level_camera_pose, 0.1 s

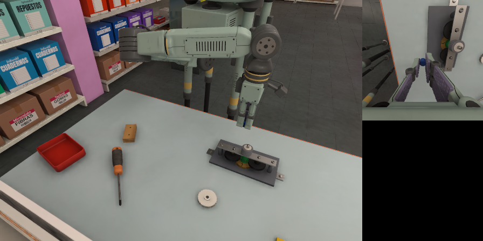R 201 419 519, -1 100 -1, -46 -1 -89, 13. Base. Camera 520, 0 63 78, 100 0 0
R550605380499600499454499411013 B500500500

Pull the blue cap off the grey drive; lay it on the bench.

R551614388500600500454499411000
